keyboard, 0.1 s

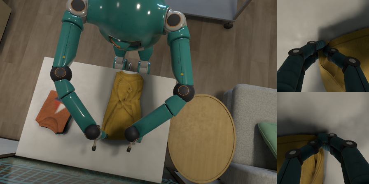R -226 1159 -10, -4 100 -9, -100 -3 9, 0, tips 0 -6 145, 12 -2 143, -12 5 148. L -29 1152 -19, 3 100 -9, -93 6 37, 0, tips 0 7 146, 12 -3 147, -12 -5 148. Base. Camera 1179, -1 98 21, 100 1 0

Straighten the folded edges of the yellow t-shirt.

R> r1 l2 L> a2 r2 k1 q1 l1
